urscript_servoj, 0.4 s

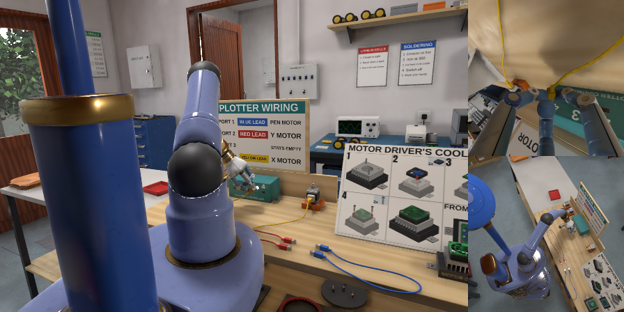R joints -29 52 4 87 -50 57 21, 578 144 81, 28 -54 -80, 74 65 -18, 12, tips 0 -5 141, 9 15 144, 18 -10 95. Torso joints 579. Base. Camera -386 -362 485, 83 51 -24, 51 -86 -6
servoj([-0.5131, 0.9009, 0.0620, 1.5164, -0.8661, 0.9945, 0.3635])
rq_move(233)
set_thumb([0.000, -0.005, 0.141])
set_index([0.009, 0.015, 0.144])
set_middle([0.018, -0.010, 0.095])
set_torso([0.579])
set_base([0.000, 0.000, 0.0000])

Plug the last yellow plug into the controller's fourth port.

servoj([-0.6334, 1.0723, 0.0035, 1.3527, -0.9903, 1.2845, 0.0876])
rq_move(255)
set_thumb([0.000, 0.009, 0.131])
set_index([-0.002, -0.003, 0.134])
set_base([0.000, 0.000, 0.0003])
